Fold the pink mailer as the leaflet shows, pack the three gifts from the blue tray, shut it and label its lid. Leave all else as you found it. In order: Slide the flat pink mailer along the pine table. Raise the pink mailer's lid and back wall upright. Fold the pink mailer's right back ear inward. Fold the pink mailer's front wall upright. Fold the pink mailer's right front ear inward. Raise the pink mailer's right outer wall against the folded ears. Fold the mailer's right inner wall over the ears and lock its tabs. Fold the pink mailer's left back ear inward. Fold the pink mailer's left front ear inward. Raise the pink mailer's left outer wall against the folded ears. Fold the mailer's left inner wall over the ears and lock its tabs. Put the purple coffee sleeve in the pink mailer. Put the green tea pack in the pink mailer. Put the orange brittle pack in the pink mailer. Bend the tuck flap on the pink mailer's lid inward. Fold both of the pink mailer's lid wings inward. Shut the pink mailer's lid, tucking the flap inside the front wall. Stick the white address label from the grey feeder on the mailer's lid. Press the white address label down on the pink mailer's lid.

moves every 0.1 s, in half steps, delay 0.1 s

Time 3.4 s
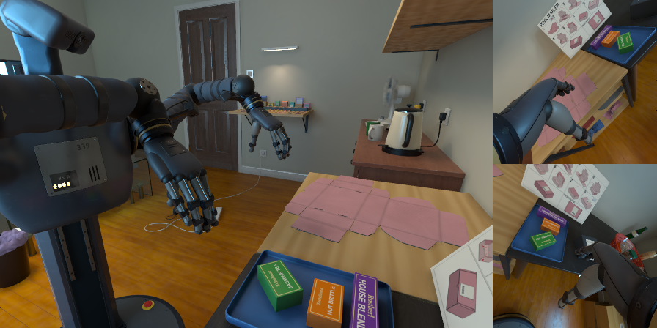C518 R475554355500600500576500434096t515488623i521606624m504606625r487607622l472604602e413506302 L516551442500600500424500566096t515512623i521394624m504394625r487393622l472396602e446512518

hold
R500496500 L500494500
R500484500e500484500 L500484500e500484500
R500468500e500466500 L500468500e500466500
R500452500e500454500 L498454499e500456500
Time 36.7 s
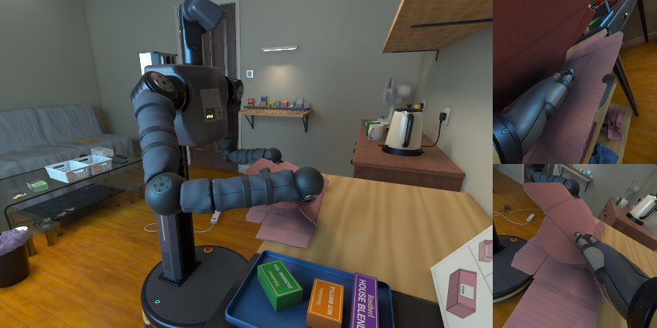C518 R532595420482596523534484593029t555604574i527643597m504653602r483645597l460623585e458558379 L535611468505594467467533588030t555396574i527356596m505346601r482355597l460377585e479587567

Lr500508507
Ri496487512 Lr500509508
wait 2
Lr500508508
hold
Lr500507508
Rm500485513
Lr500508509
Lm502510511
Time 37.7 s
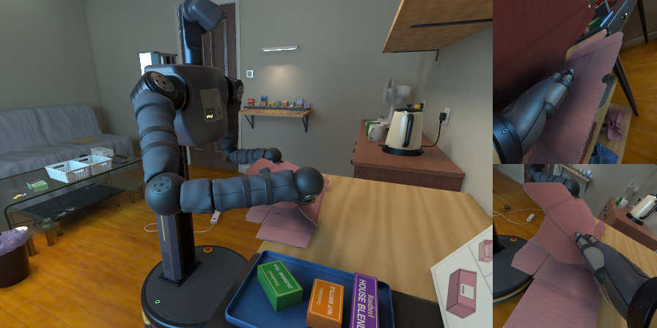C518 R531595420482596523534484593029t555604574i527643597m504653602r483645597l460623585e458558379 L535611468505594467467533588030t555396574i527356596m504346601r482355597l460377585e479587567

Ri496488512m501484514 Lr500507508
Lm502511511
hold
Lr500507507
Lm502510509
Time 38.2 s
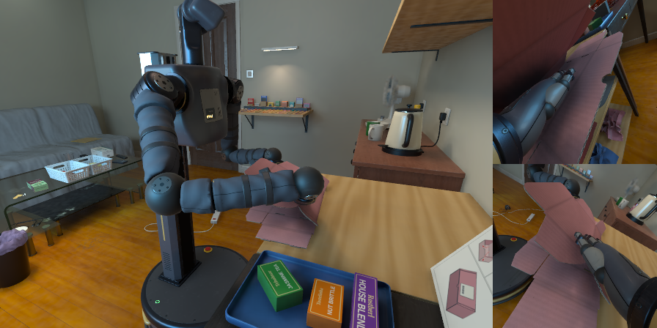C518 R531595420482596523534485593030t555604574i527644597m504653601r483645597l460623585e458558379 L535611468505594467467533588030t555396574i527356596m504347602r482355598l460377585e479587567

Rm501484515
Lm502510510
hold
Ri497488511
Lm501510510
hold
Rm501484516
hold
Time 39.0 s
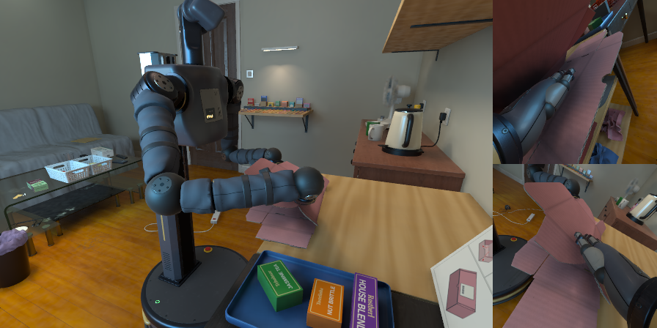C518 R531595420482596523534485593030t555604574i527643597m504654601r483645597l460623585e458558379 L535611468505594467467533588030t555396574i527356596m505346602r482355597l460377585e479587567

Rm501483516
Rm501485514
Ri496488511
hold
Rm501484514 Lm501511510
hold
Rm501484515
Rm501484515 Lm501511511r500507507
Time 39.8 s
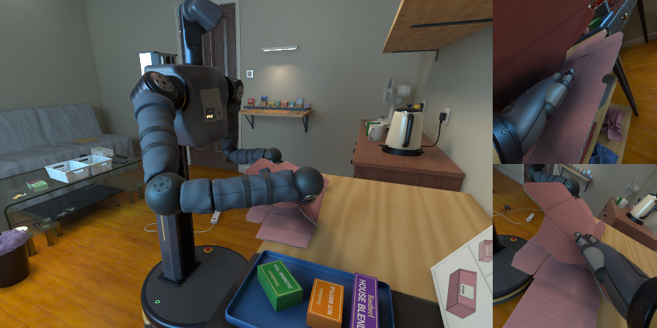C518 R532595420482596523535485593029t555604574i527643597m504653602r483645597l460623585e458558379 L535611468505594467467533588030t555396574i527356596m504347602r482355597l460377585e479587567

hold
hold
Rm501483515
hold
hold
Ri496489512
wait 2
Ri495485514 Lm501510511
Ri496489511
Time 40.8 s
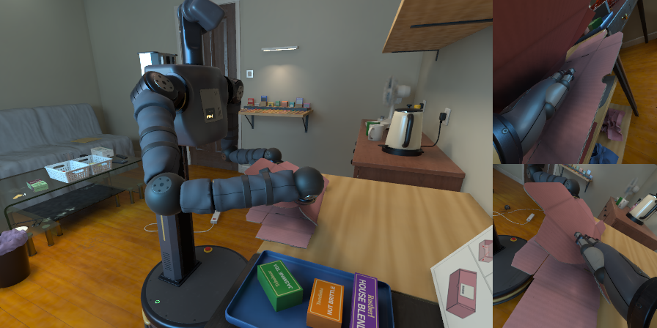C518 R532595420482596523534484593030t555604574i527644597m504653602r483645597l460623585e458558379 L535611468505594466467533588030t555396574i527356596m504347602r482355597l460377585e479587567

Ri495485513
Rm501484515 Lm501511511
Ri496487511 Lm501512512
Ri496490509
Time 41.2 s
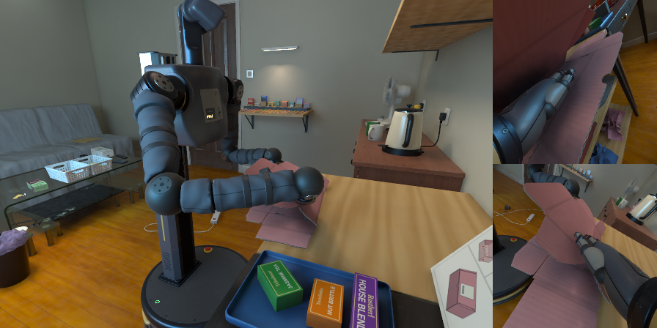C518 R532595420482596523534484593029t555604574i526643598m504653602r483645597l460623585e458558379 L535611468505594466467533588030t555396574i527356596m504347602r482355597l460377585e479587567

Lm501512511
hold
Lm501511510
hold
Lm501510510
hold
Lm501510510
Lr501506507
hold
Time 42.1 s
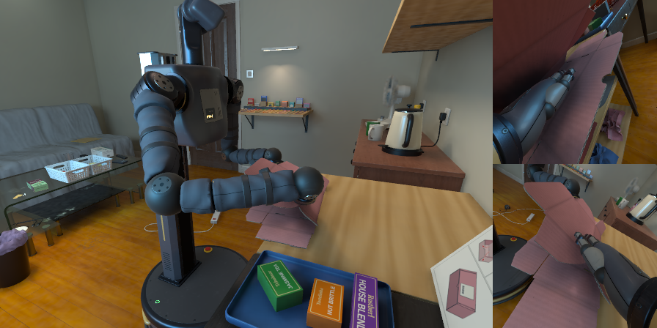C518 R531595420482596523534485593030t555604574i527643597m504654602r483645597l460623585e458558379 L535611468505594466467533588030t555396574i527356596m504347602r482355597l460377585e479587567

Lm501510510
Lr500506506
Ri497490510
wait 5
R505496491487492511500m501483515
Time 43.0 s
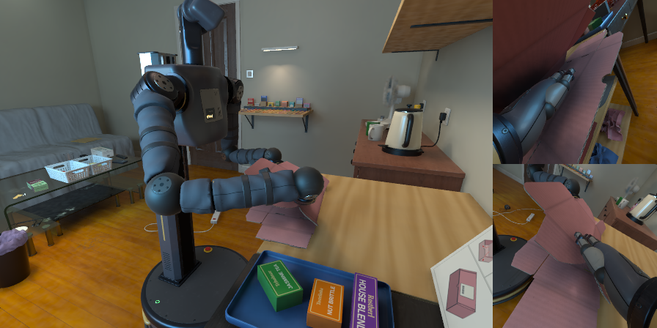C518 R531595420482596523535485593030t555604574i527644597m504654602r483645597l460623585e458558379 L535611468505594467467533588030t555396574i527356596m505347602r482355597l460377585e479587567

R518466485488486514500
R534454476490486506500 Lm500510510
R545456468493488496500i500496504m502489509
R557466459495490488500i501503498m501492506
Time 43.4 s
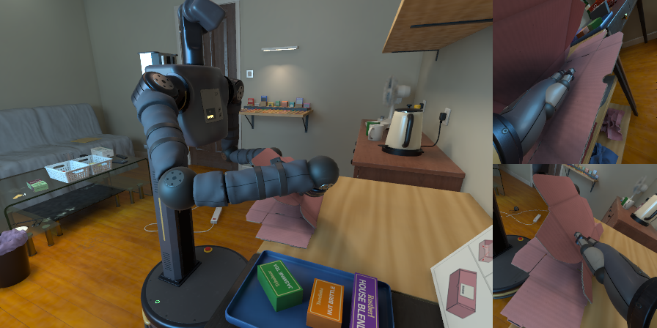C518 R536588416478596519528488595018t555604574i524634606m505639615r483645597l460623585e465554379 L536611468504594467467533589030t555396574i527356596m505347602r483355597l460377585e479587567

R567478450496494482500i502503497m500502499
R568498449500500479500i502504496m499512490
R567516450504504477500i502506494m499514489
R562530450504506477500i501506493m499510491
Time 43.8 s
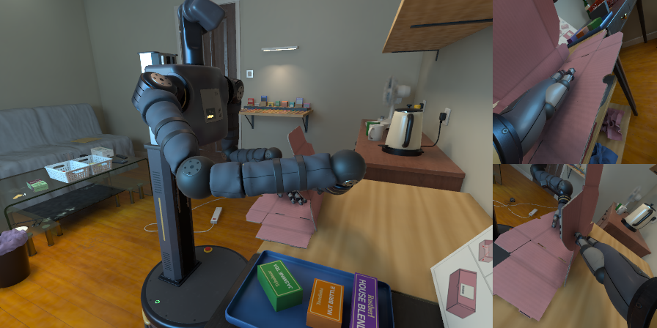C518 R550584406490598518524485596022t555604574i526638603m505644612r483645597l460623585e475549381 L536611468504594467467532589030t555396574i527356596m504347602r482355597l460377585e479587567

R552536451503510479500m499507493
R527534451500514479500
R499532449495518481500
R465532435489522482500m500501499
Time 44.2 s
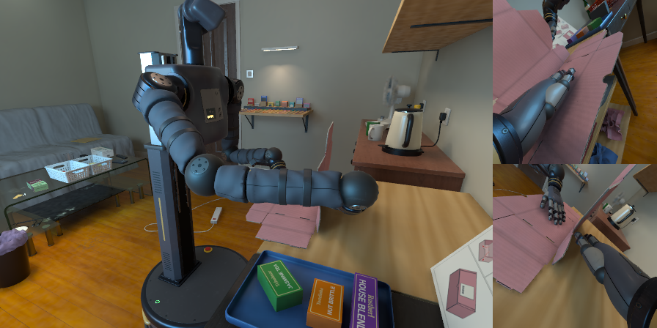C518 R559591396506598520529479593029t555604574i526643597m504653603r483645597l460623585e479548383 L536611468504594467467533589030t555396574i527356596m505347602r483355597l460377585e479587567

R449528428487526486500e401522460
R462516449493518492500e431510473
R486506483e474502490
R502502501500500500500
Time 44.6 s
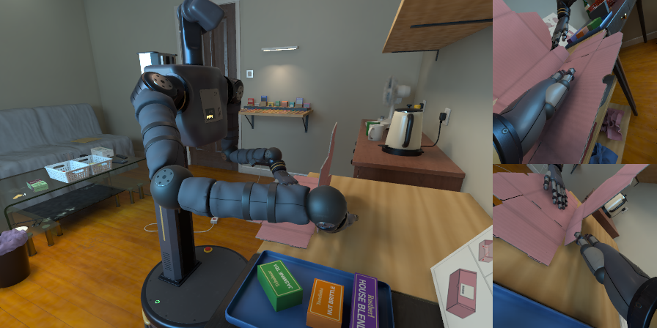C518 R551595384517598512541482589030t555604574i526643596m504654602r483645597l460623585e462552377 L535611468504594467467532589030t555396574i527356596m504347602r482355597l460377585e479587567

hold
R499506497498502499500
R485522489487504495500 L496518503
R467536486474504493500 L498520503r499506506
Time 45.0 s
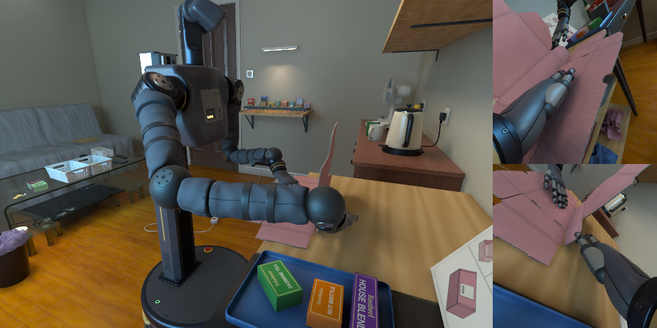C518 R551596384518598510541483589030t555604574i526643596m504654602r483645597l460623585e462553376 L536611468504594467467532589030t555396574i527356596m505347602r483355597l460377585e479587567

R445522492480494491500
R430502502492480493500 L498520503
R435494518499472493500 Lr499506507
R452498537502470492500i501500501
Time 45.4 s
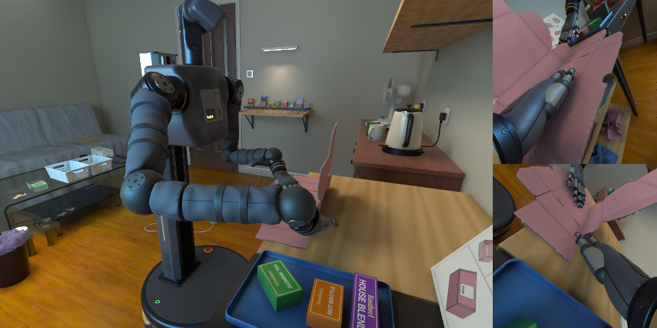C518 R539599382524597500534492594030t555604574i525643597m504654602r483645597l460623585e448554373 L536611468504594467468533589030t555396574i527356596m505346602r482355597l460377585e479587567

R483498559502470485500
R512500578501472478500i502500500 Lm499511510
R526508588497482473500i501500500m501498502 Lr499506506
R532516587493494471500i500500499
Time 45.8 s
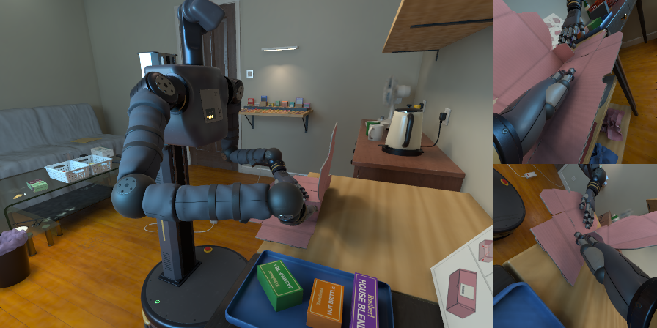C518 R537599396536593506512488599029t555604574i527643597m504653603r483645597l460623585e443556374 L536611468504594467467533589030t555396574i527356596m504346601r482355597l460377585e479587567

R550516567493500471500m501499500 Lm499512511
R564512541493502476500m500502497r499500500 Lr500507507
R550506517496502486500 Lm500512512r500507507
hold
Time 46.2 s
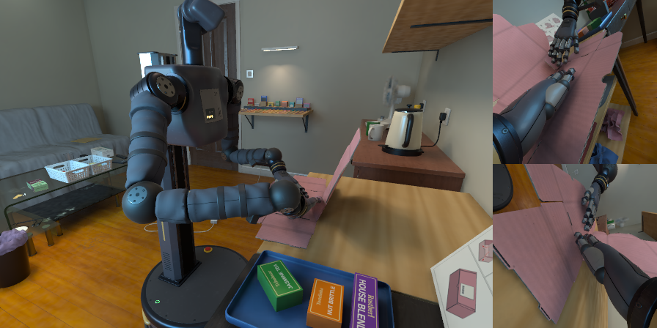C518 R548601409553585502510491599029t555604574i527643597m505652603r483645597l461623585e444563380 L536611468504594467468533589030t555396574i527356596m504347601r482355597l460377585e479587567

R503502499 Lm500512512
hold
Rl499499500
hold
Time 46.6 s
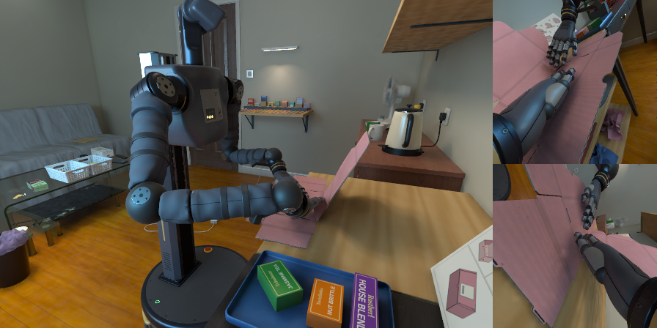C518 R549601409554584502510491599029t555604574i527643597m505653602r482645597l460623585e446564381 L536611468504594467468533589030t555396574i527356596m504347602r482355597l460377585e479587567

hold
Rl500501500
Lm500512512
Rl500500501
Rl500499500
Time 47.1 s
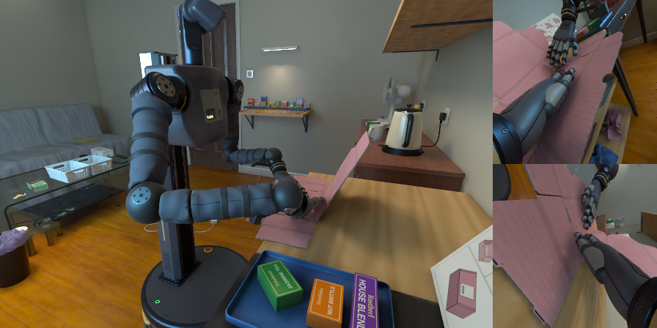C518 R549601409554584502510491599029t555604574i527643597m505653602r482645597l460624584e446564381 L536611468504594467468533589030t555396574i527356596m504347602r482355597l460377585e479587567

hold
Lr500507507
hold
hold
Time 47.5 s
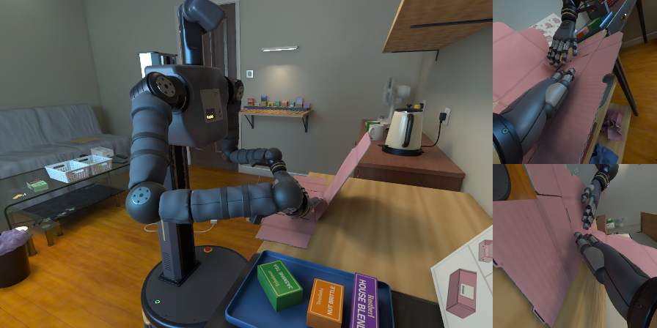C518 R549601409554584502510491599029t555604574i527643597m505653602r482645597l460622587e446564381 L536611468504594467468533589030t555396574i527356596m504347602r482355597l460377585e479587567

Lr500507508
hold
Rl499502497
hold
Rl499502496 Lr500506507
Rl499502496
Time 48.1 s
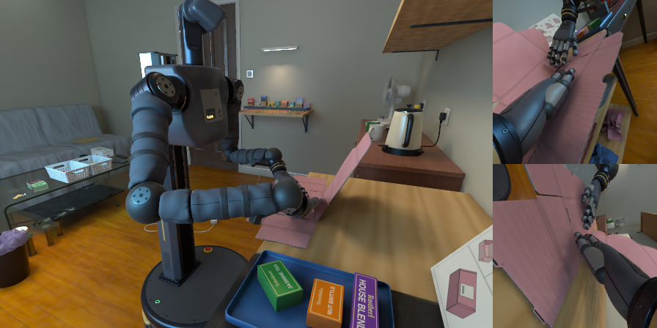C518 R549601409554584502510491599029t555604574i527643597m505653602r482645597l460622587e446564381 L536611468505594467468533589030t555396574i527356596m504347602r482355598l460377585e479587567

Rl499503495 Lr500505506
Rl499503494 Lr500506506
Rl499504493 Lr500507507
Rl499503495 Lr500506506
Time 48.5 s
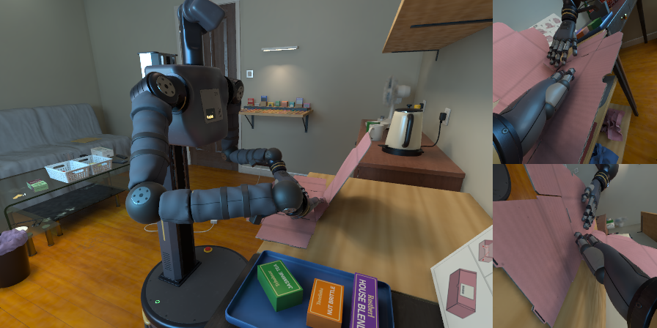C518 R549601409554584502510491599029t555604574i527643597m505653602r482645597l460623585e446564381 L536611468505594467467533589030t555396574i527356596m504347602r482355597l460377585e479587567

Rl500501498
Lr500506506
R495502497501502503500l500501499 Lr500507507
R457500490510506515500l500501499 Lm500512512
R419500477519512527500l500501498e441476474
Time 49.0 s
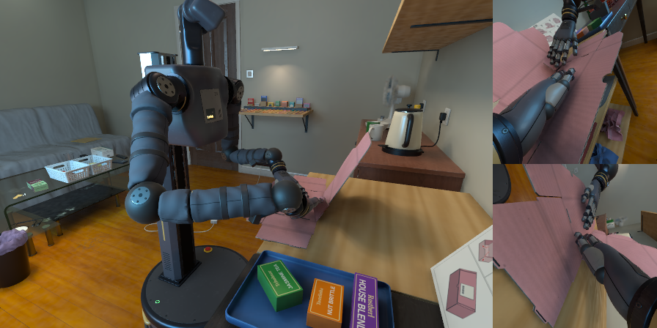C518 R547601409552585502511490599029t555604574i527643597m505653602r482645597l460624584e445563380 L536611468504594467467533589030t555396574i527356596m505347602r483355597l460377585e479587567

R426504445528516536500
R458512419531520538500
R506516423530520533500l500501498 Lm500512512
R543518444526518528500l500501499
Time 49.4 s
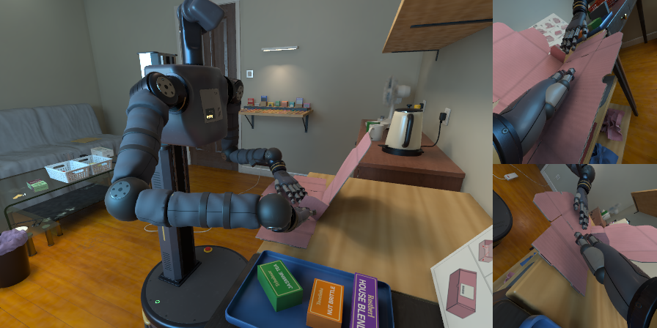C518 R534603396530594515528476593029t555604574i527643596m505653602r482645597l460622586e438559376 L536611468504594467467533589030t555396574i527356596m504347602r482355597l460377585e479587567

R573516463521516523500l499502497
R591512477518512521500l499501498
R580500513510502524500l499502498
R558490544502494524500
